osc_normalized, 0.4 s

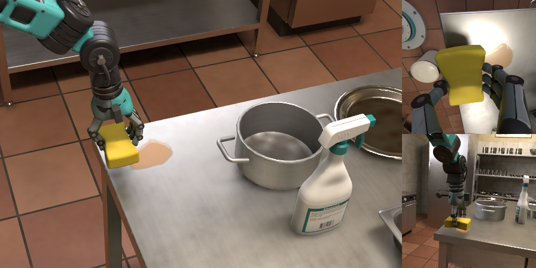R 94 586 913, 7 14 -99, 0 99 14, 47, tips 0 -36 122, 19 26 124, 0 26 124, -19 26 124. Camera 1033 312 1857, -65 32 -69, 38 92 7

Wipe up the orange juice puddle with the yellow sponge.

[-0.003, -0.003, 0.003, 0.000, 0.000, 0.000, 0.44, 0.000, 0.021, 0.000, 0.000, -0.008, -0.004, 0.000, -0.011, -0.002, 0.000, -0.011, -0.001]
